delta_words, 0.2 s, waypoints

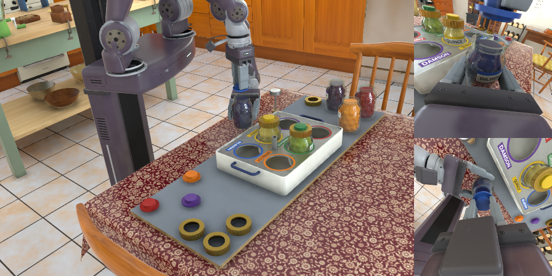R 61 474 1202, -1 100 0, 39 0 -92, 31. L 60 582 1197, -21 17 -96, -98 0 21, 70. Base. Camera 660, -5 48 88, 100 10 0

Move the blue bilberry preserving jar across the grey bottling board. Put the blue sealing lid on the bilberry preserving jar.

R left 1 down 14 tipaway 0 close 12 L up 1 tipaway 0 close 12 B500500500
